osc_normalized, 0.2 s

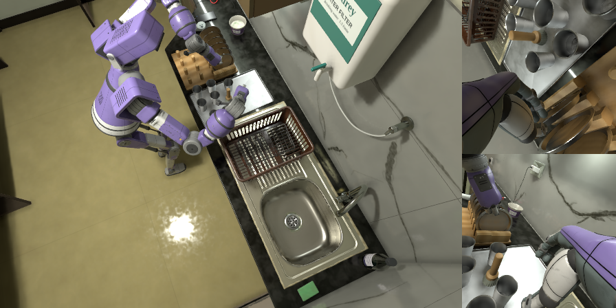R 513 -262 1059, 4 28 -96, 70 67 23, 68, tips 15 5 125, 24 88 125, 7 89 125, -10 40 66. L 521 57 1014, 48 57 -66, -31 82 48, 7, tips 14 -36 124, 23 -57 125, 6 -58 125, -10 -43 56. Base. Camera 203 -968 2293, 12 33 -94, 92 -39 -2

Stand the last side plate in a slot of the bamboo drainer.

[0.147, 0.171, 0.007, -0.082, 0.042, -0.017, -0.42, 0.000, 0.000, 0.000, 0.000, 0.000, 0.000, 0.000, 0.000, 0.000, 0.000, 0.000, 0.000, -0.054, 0.012, 0.137, -0.061, 0.034, 0.028, 0.43, 0.006, 0.036, 0.006, 0.000, -0.041, 0.006, 0.000, -0.036, 0.000, 0.000, 0.001, 0.027, 0.000, 0.000, 0.000]
